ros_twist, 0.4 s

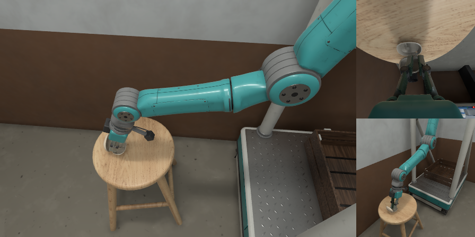R 905 21 497, 35 1 -94, -1 100 0, 12. Camera 657 425 1215, 5 -60 -80, -100 -9 0

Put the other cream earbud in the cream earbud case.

twist: {linear: {x: -0.001, y: -0.004, z: -0.029}, angular: {x: 0.00, y: 0.00, z: 0.00}}
gripper: {position: 0.009}
